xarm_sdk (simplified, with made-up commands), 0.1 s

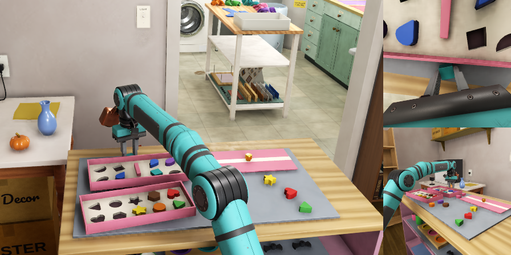R 891 467 31, 0 0 -100, -51 86 0, 31. Base. Camera -560 338 852, 90 -5 -44, -4 -100 4
arm.set_servo_cartesian([890.8, 466.6, 31.0, -179.8, 0.1, -149.5])
arm.set_gripper_position(241)
base.move(0.0, 0.0, 0.0)

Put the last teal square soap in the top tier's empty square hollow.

arm.set_servo_cartesian([891.0, 467.1, 33.2, -179.9, 0.2, -149.5])
arm.set_gripper_position(194)
base.move(-0.2, -0.1, 0.0)
